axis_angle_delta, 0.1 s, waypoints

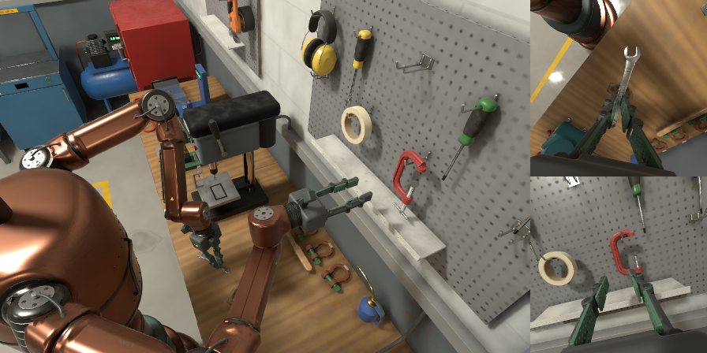R 800 -252 1585, 100 1 0, 1 -100 0, 46. L 438 -17 1123, 10 -16 -98, 87 49 1, 12. Camera 347 -674 2211, 29 65 -71, 91 -42 -1

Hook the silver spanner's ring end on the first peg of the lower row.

right position: 0.0 0.0 0.0; rotation: -0.66 -0.34 -0.66 0.2
left position: 4.1 2.2 5.9; rotation: -0.25 -0.20 0.95 13.7; gripper: 0.0
